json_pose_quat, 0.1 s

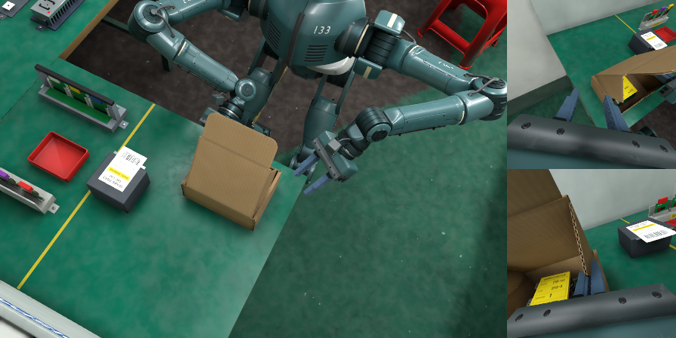R 516 -77 109, 96 -6 -26, -8 -100 -6, 2. L 508 193 215, 59 -40 -70, -64 -76 -11, 45. Base. Camera 979 218 1173, -42 -14 -90, -45 89 7
{"right": {"position": [0.516, -0.077, 0.109], "rotation": [0.002, -0.793, 0.050, -0.607], "gripper": 0.002}, "left": {"position": [0.508, 0.193, 0.215], "rotation": [0.084, 0.860, -0.336, 0.375], "gripper": 0.045}, "base": [0.000, 0.000, 0.000]}

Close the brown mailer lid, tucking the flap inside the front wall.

{"right": {"position": [0.515, -0.078, 0.107], "rotation": [0.005, -0.796, 0.052, -0.603], "gripper": 0.000}, "left": {"position": [0.533, 0.177, 0.244], "rotation": [0.103, 0.829, -0.415, 0.360], "gripper": 0.051}}
